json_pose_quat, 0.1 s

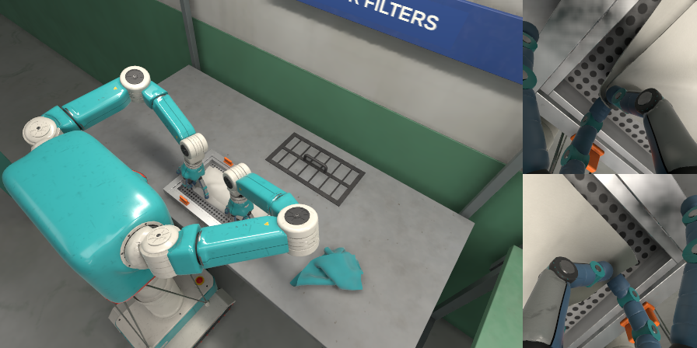R 320 -251 45, -12 -14 -98, -99 0 12, 0, tips 0 -6 120, 75 0 122, 0 6 119, -76 0 122. L 316 -1 46, -13 14 -98, 99 3 -12, 0, tips 0 5 123, 75 0 122, 0 -7 122, -75 0 122. Base. Camera -43 -647 1030, 46 39 -80, 65 -76 0
{"right": {"position": [0.320, -0.251, 0.045], "rotation": [0.091, 0.707, -0.702, 0.007], "gripper": 0.000, "thumb": [0.000, -0.006, 0.120], "index": [0.075, 0.000, 0.122], "middle": [0.000, 0.006, 0.119], "ring": [-0.076, 0.000, 0.122]}, "left": {"position": [0.316, -0.001, 0.046], "rotation": [0.094, -0.697, -0.711, -0.005], "gripper": 0.000, "thumb": [0.000, 0.005, 0.123], "index": [0.075, 0.000, 0.122], "middle": [0.000, -0.007, 0.122], "ring": [-0.075, 0.000, 0.122]}, "base": [0.000, 0.000, 0.000]}

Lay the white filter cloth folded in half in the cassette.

{"right": {"position": [0.320, -0.250, 0.045], "thumb": [0.000, -0.009, 0.119], "index": [0.085, 0.000, 0.117], "middle": [0.000, 0.005, 0.117], "ring": [-0.085, 0.000, 0.117]}, "left": {"gripper": 0.001, "thumb": [0.000, 0.004, 0.119], "index": [0.085, 0.000, 0.117], "middle": [0.000, -0.002, 0.116], "ring": [-0.084, 0.000, 0.118]}}
